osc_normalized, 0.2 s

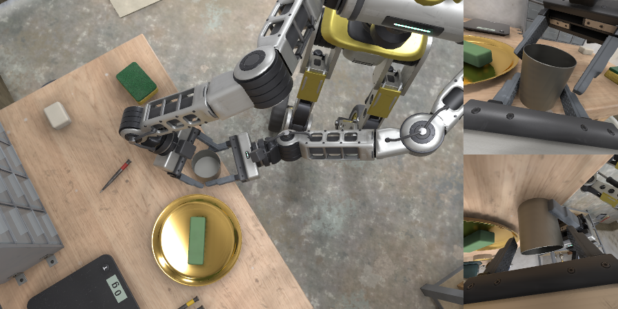R 450 -358 58, 10 69 -72, -99 15 0, 90. L 450 -357 19, 45 -88 -18, -89 -46 0, 67. Camera 622 -261 1016, -22 -4 -98, -23 97 1

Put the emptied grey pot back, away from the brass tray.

[0.001, 0.001, 0.000, 0.000, 0.000, 0.000, -0.12, 0.000, 0.000, 0.000, 0.000, 0.000, 0.000, -0.11]
